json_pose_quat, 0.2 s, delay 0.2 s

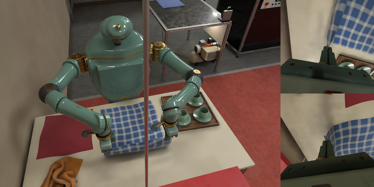R 586 -152 921, 1 0 -100, -100 1 -1, 3. L 590 148 921, 0 0 -100, -100 -1 0, 3. Base. Camera 1114 -101 1774, -71 16 -69, 24 97 -2
{"right": {"position": [0.586, -0.152, 0.921], "rotation": [0.006, -0.702, 0.712, -0.002], "gripper": 0.003}, "left": {"position": [0.590, 0.148, 0.921], "rotation": [0.003, 0.710, -0.704, 0.000], "gripper": 0.003}, "base": [0.000, 0.000, 0.000]}

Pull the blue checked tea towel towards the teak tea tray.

{"right": {"position": [0.548, -0.152, 0.947], "rotation": [0.003, -0.702, 0.712, -0.001], "gripper": 0.000}, "left": {"position": [0.553, 0.147, 0.949], "rotation": [0.006, 0.710, -0.704, -0.003], "gripper": 0.006}}
